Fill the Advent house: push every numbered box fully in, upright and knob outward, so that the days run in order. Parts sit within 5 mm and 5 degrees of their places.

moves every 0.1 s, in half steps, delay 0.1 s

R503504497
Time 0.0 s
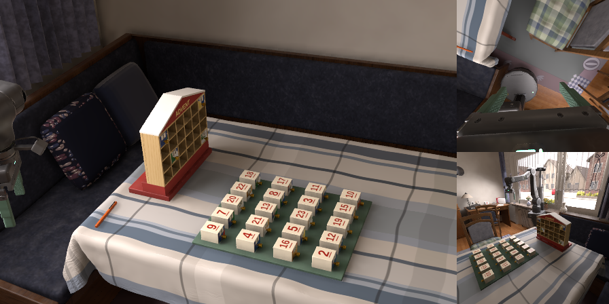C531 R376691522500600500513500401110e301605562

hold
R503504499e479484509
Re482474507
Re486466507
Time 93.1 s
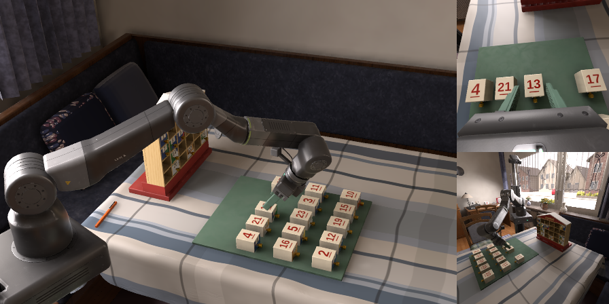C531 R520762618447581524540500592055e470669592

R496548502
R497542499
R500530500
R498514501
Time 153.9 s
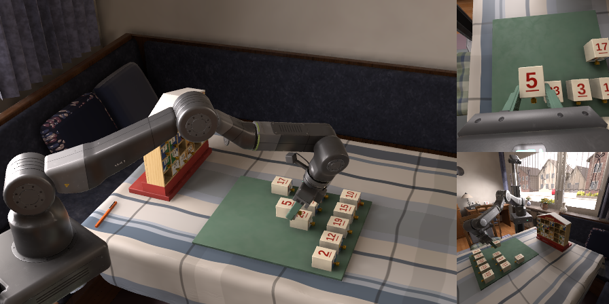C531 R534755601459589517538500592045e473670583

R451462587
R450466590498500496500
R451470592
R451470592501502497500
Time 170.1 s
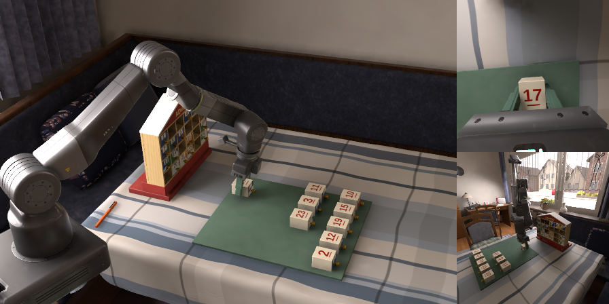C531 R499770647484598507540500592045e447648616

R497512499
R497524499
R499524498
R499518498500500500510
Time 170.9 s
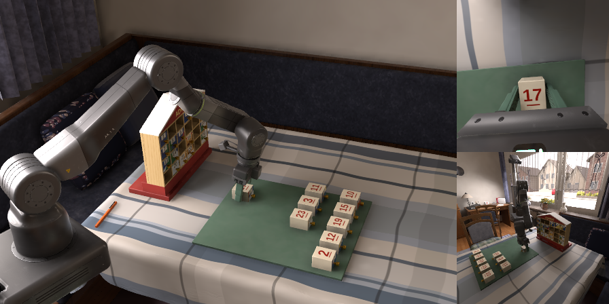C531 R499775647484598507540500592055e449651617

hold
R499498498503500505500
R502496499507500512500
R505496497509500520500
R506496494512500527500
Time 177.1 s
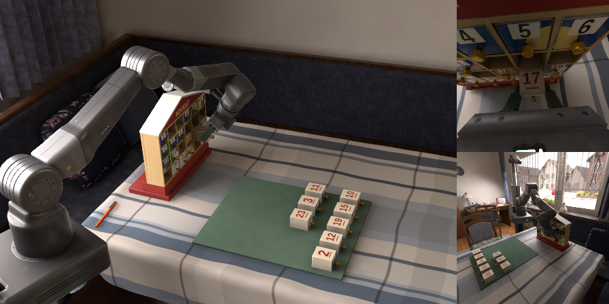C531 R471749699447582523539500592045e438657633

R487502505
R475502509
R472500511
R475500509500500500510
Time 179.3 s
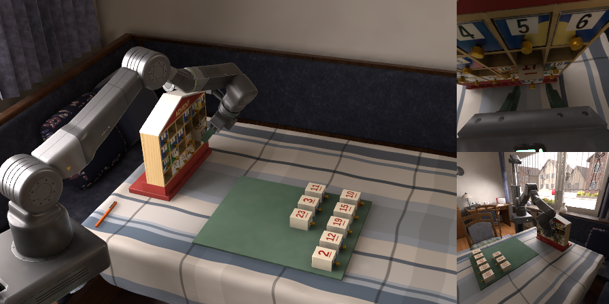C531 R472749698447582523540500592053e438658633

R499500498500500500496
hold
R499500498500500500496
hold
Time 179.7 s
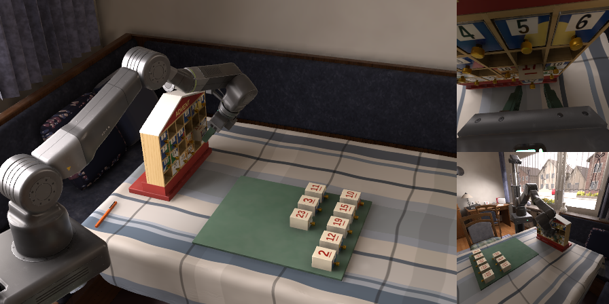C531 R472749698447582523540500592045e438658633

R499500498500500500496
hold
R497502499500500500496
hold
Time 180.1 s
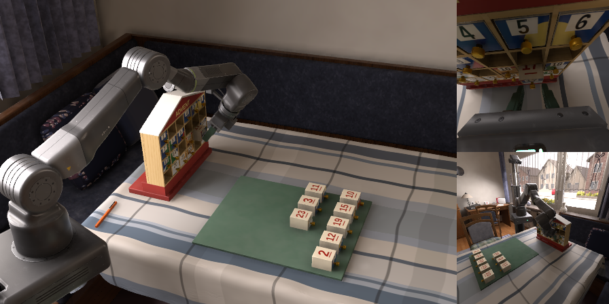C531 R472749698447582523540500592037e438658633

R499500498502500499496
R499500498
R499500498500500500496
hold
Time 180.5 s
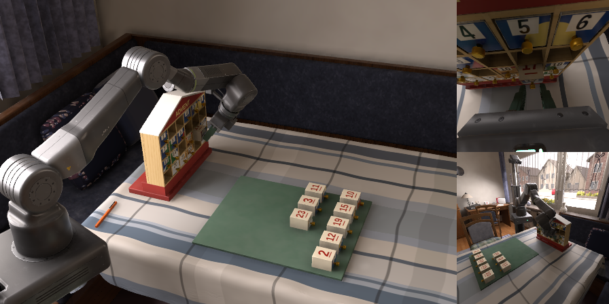C531 R472749698447582524540499592029e438657633

R499500498500500500496
hold
hold
R497502499
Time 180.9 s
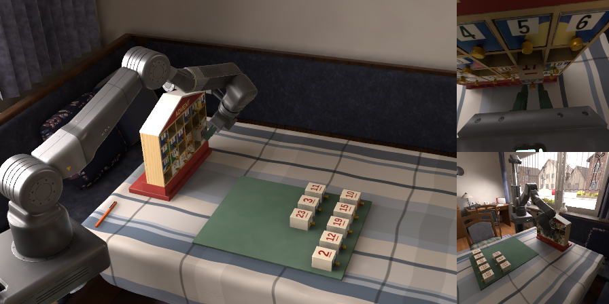C531 R472749698447582523540500592021e438657633

R486502503
R473500510
R470500511
R470500511
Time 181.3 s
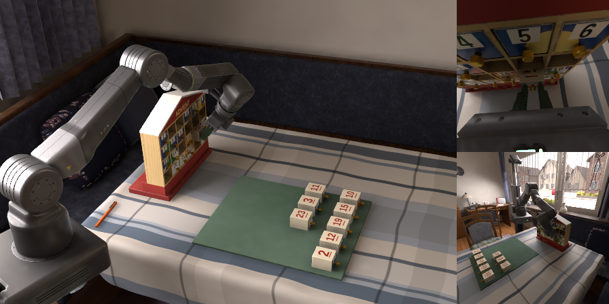C531 R469749700447582523540500592021e437656633

R475500509
R481500508
R488502504
hold
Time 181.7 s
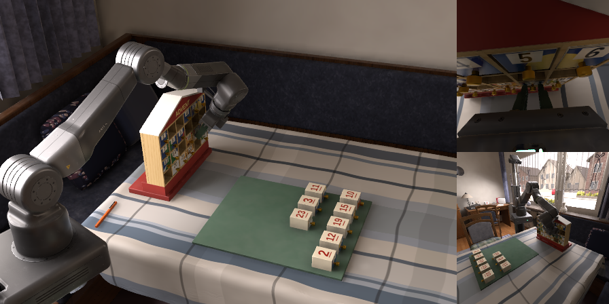C531 R464749701447582523540500592021e434654634

hold
hold
R517500489500500500534
R541500476
R565500456499500498500
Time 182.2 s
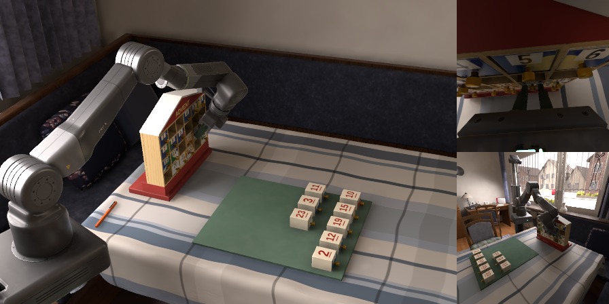C531 R465749701447582523540500592021e435655634

R576498439498500496500
R578496425499500494500
R573498416499500494500
R570498413496498493500
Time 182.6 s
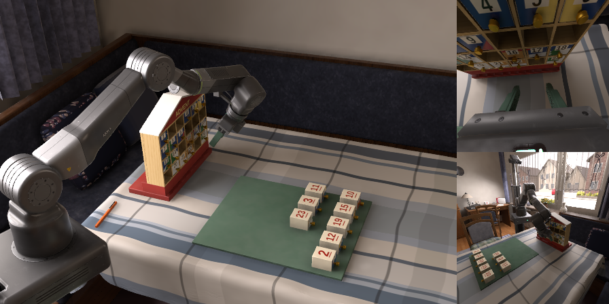C531 R481749689449583522540499592055e443657628

R567496413496498493500
R566494411496500493500
R566494411496500493500
R566494411496498493500
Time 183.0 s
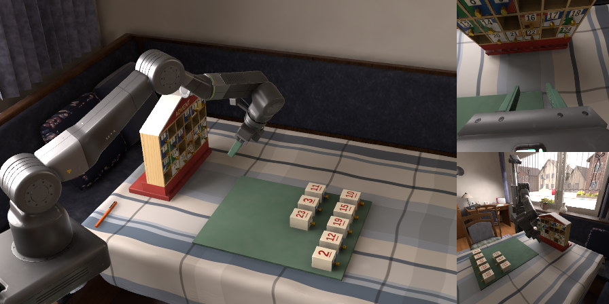C531 R496748670453586520539500592055e450655619

R566496411496498493500
R565498409495500491500
R563498410497500490500
R563498410498498492500
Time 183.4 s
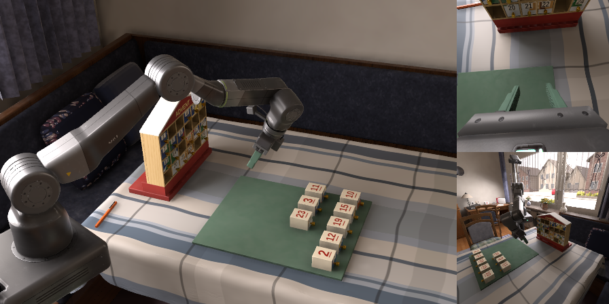C531 R511747650458589518539500592055e457656609

R563502410496498493500
R564508412496500493500
R562512413496500493500
R559520414496500493500
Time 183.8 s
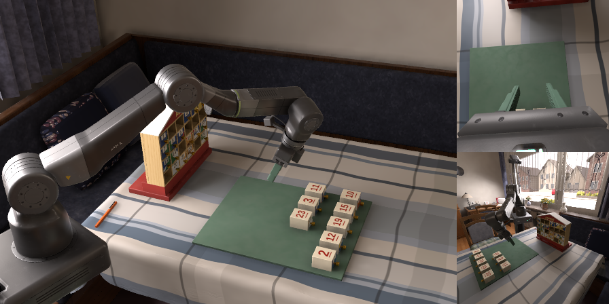C531 R526747630463592516538500593055e463660600

R555528421496500493500
R545538435497498495500
R532546454498498496500
R516544475500500496500
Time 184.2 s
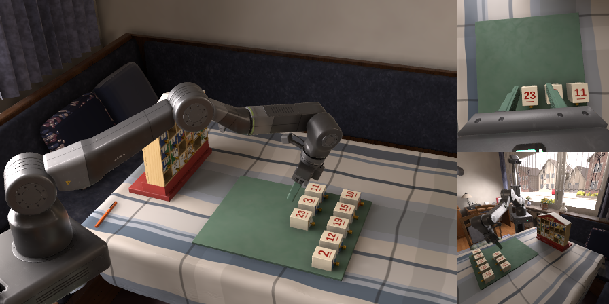C531 R538753613467593513537500593055e470670592

R505536488
R498524496499500498500
R498516501
R498506501
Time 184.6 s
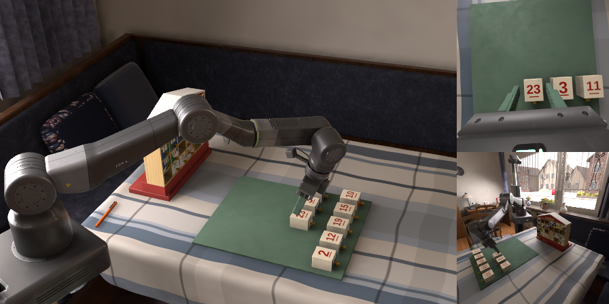C531 R541760610468594513537500593055e472676590

hold
hold
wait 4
R496498502
hold
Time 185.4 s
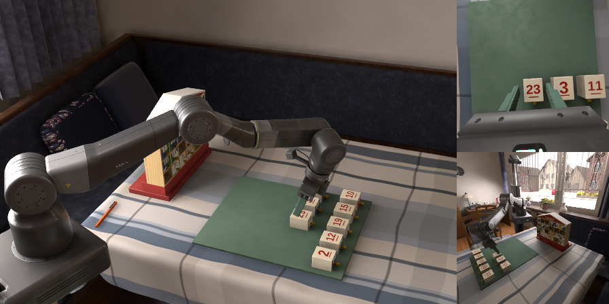C531 R541762610468594513537500593055e472676591

R496500502
hold
hold
R499516498500502500500
R501534497500504500500
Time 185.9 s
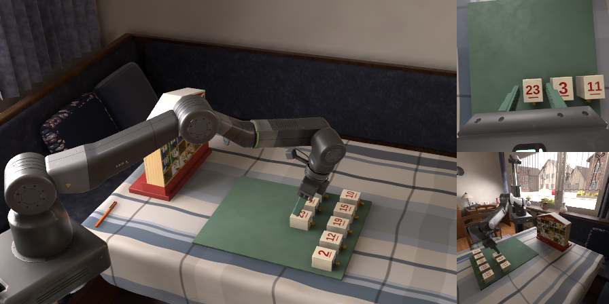C531 R541762610468594513537500593055e472676591

R501546497
R499548498
R497540499
R497528499
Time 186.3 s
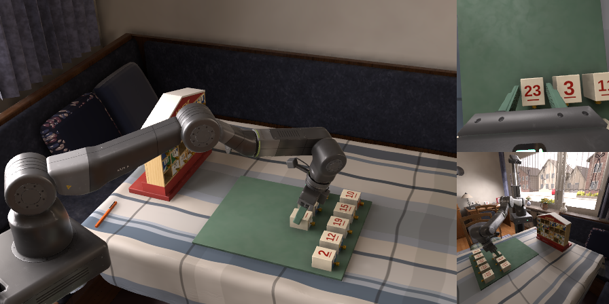C531 R541770610468594513539500592055e473683591

R497514499
hold
hold
R498500501500500500496
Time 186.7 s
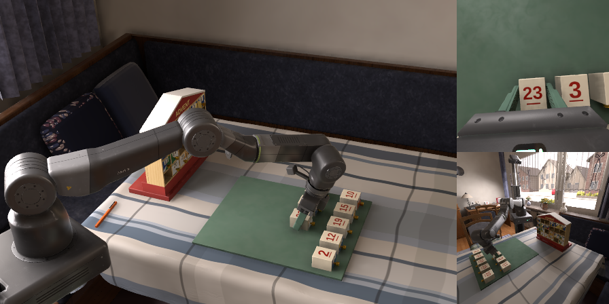C531 R541774610468594513539500592055e474685591

hold
hold
hold
R497498499500500500496
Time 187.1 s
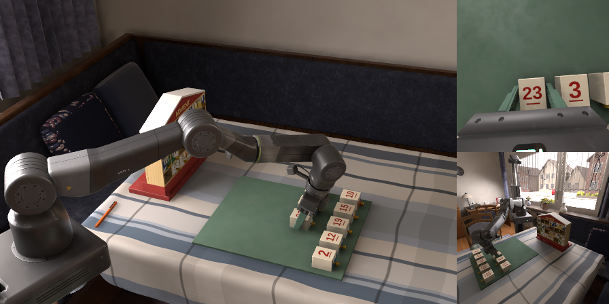C531 R541774610468594513539500592052e474686591

hold
R498500501499500498496
hold
R496500500500500500496
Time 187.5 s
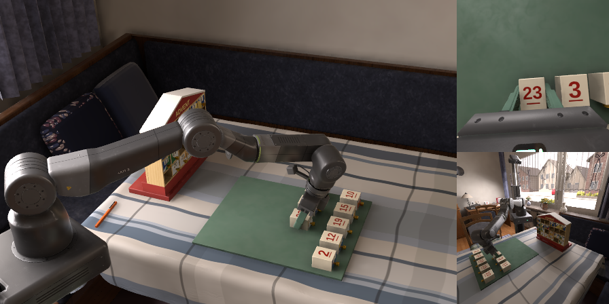C531 R541774610468594513539500592045e474685591

R497500499
hold
hold
R497480499
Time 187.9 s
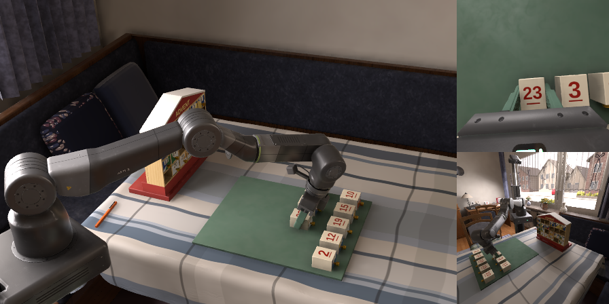C531 R541774610468594513539500592045e474686591

R496458500
R495440503
R489436508
R473438521
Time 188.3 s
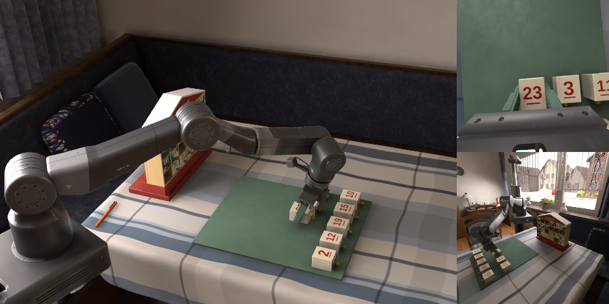C531 R541766610468594513539500592045e473679591

R454446538
R440458552
R428470561
R422482566
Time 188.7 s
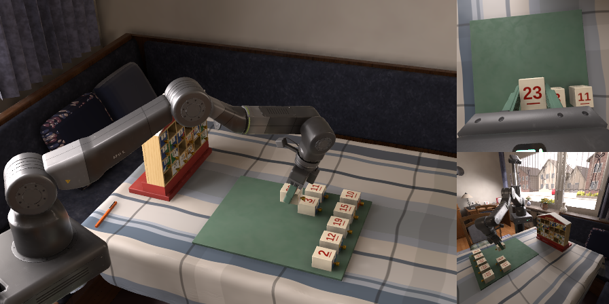C531 R534756616469594513539500592045e467663595

R421494569
R421508569
R422518566
R425528563500502500500
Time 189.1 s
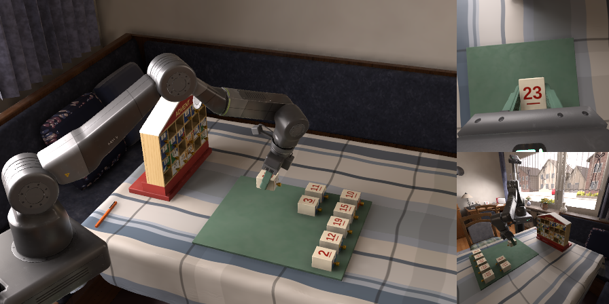C531 R516753632469594513539500592045e458650603

R432536559
R446544547
R462548531
R477544517
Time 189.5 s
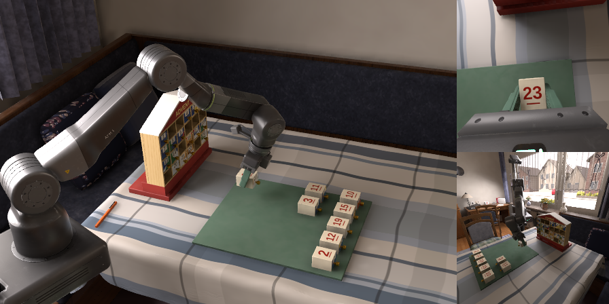C531 R502761645469594513540500592045e452649611

R489536508
R495524503
R498514501
R500506500
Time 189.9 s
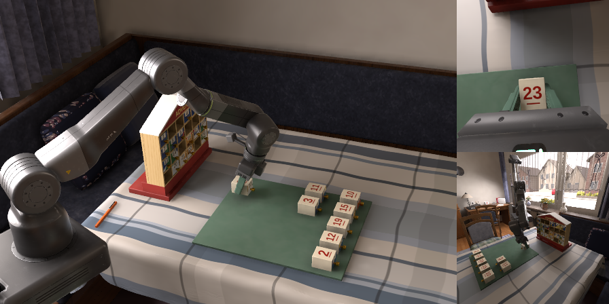C531 R499769648468594513540500592045e452652614

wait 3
R497500499
hold
hold
R499512498
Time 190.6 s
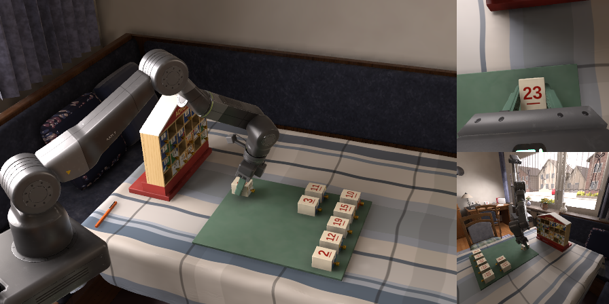C531 R499769648469594513540500592045e452653614

R500522496
R500524496
R499518498502500499510
R497510499
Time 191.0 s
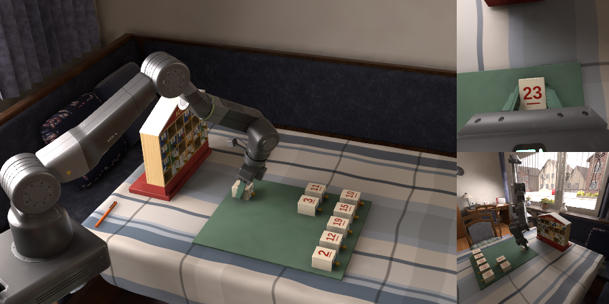C531 R499772647468594513540500592045e453655614

hold
hold
hold
hold
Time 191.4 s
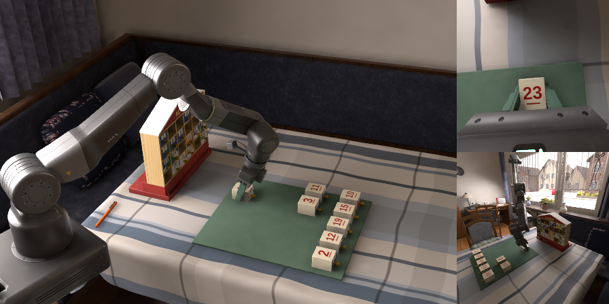C531 R499774647469594514540500592045e454656614

hold
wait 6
R500502500
hold
hold
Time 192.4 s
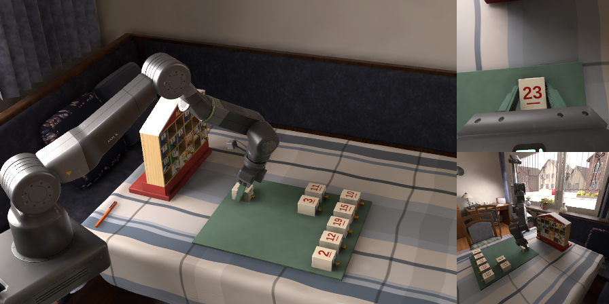C531 R499774647469594514540500592055e454656614

R497500499
hold
R501498497503500505500
R505494497504500512500
R511494494508500519500
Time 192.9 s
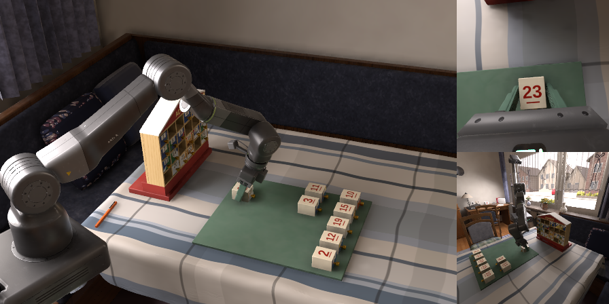C531 R499774647466593515540500592055e454657614

R511496494510500524500
R511500492509500522500
R510504493508500519500
R506504494507500514500
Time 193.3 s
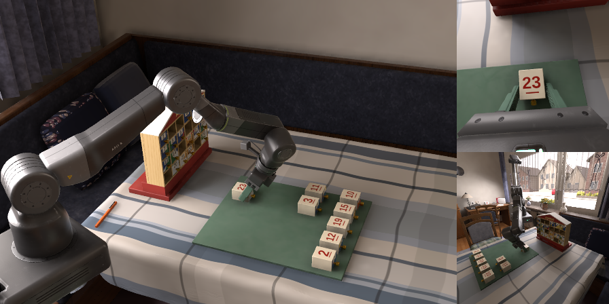C531 R502773646452585521540500592055e460664610

R504504498506500511500
hold
hold
hold
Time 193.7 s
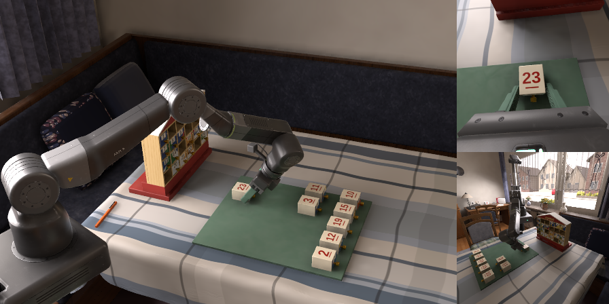C531 R503773645447581523540500592055e463670608

R497502499500500500496
hold
hold
R498500501500500500496
hold
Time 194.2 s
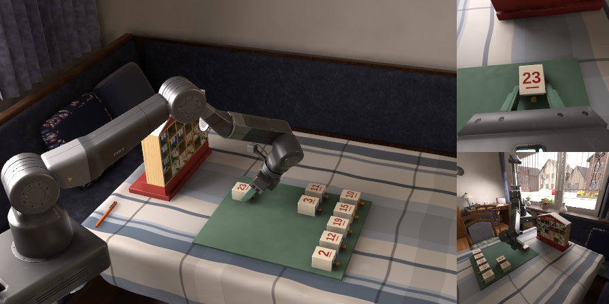C531 R503774645447581523540500592051e463671608

R497500499500500500496
hold
hold
hold
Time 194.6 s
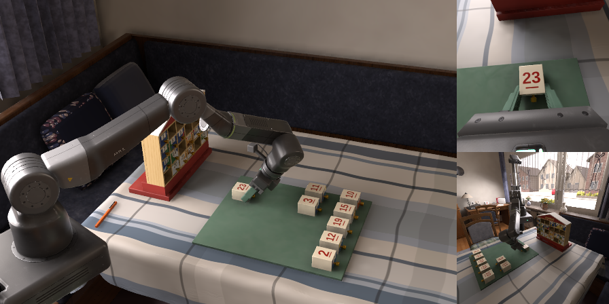C531 R503774645446581523540500592045e463671608

R498500501499500498496
hold
hold
hold
R498480501
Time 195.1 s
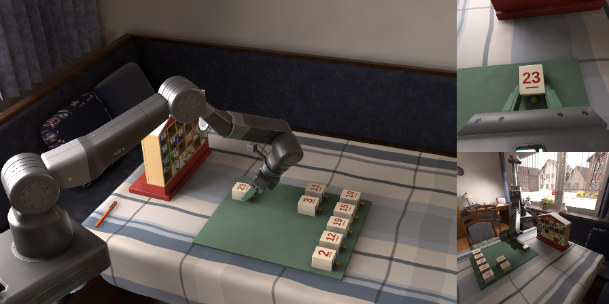C531 R503773645447582523540500592045e463670609

R497460504
R492448520
R486450537
R481456562
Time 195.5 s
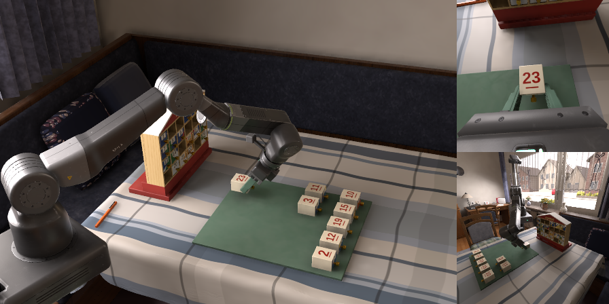C531 R502765648447582523540500592045e461665609

R473466582
R468480594
R466490597
R464500598
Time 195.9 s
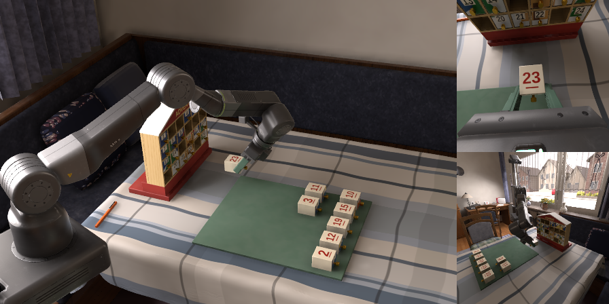C531 R497759666447582522540500592045e456664617

R461506598
R455508590
R449508579
R449506561
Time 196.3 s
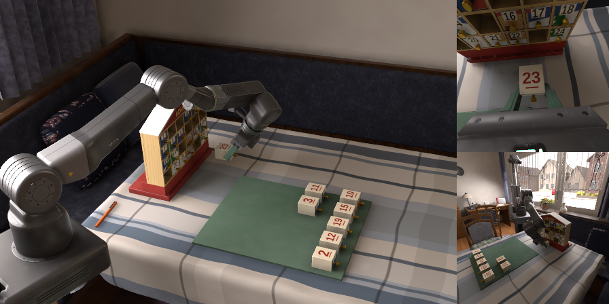C531 R488760687447582522539500592045e450670627

R451504544
R459502529
R468500517
R479500507
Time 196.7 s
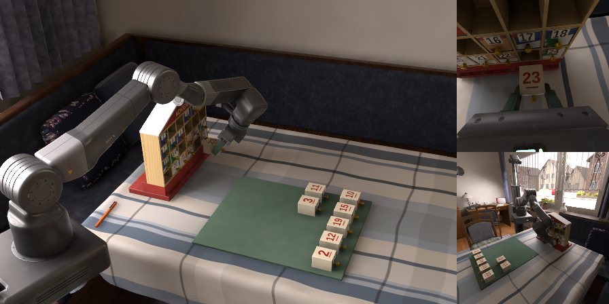C531 R479760695447582523540500592045e444669633

R486500503
hold
hold
R499500498
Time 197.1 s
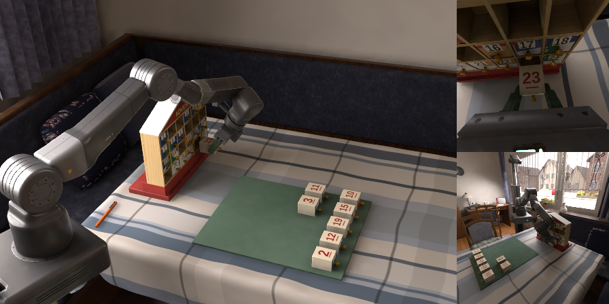C531 R476760697447582523540500592045e442667634

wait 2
R488502502
R476502506
R472500508
R478498505
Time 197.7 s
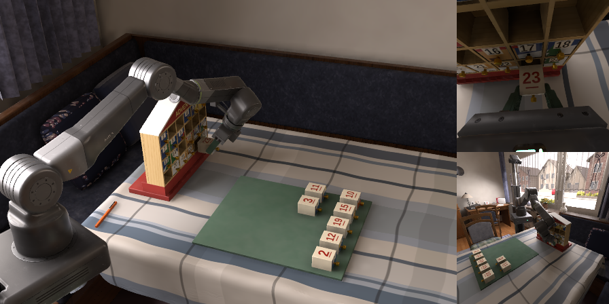C531 R474761698447582523540500592045e441666634

R488500502501500502500
hold
hold
hold
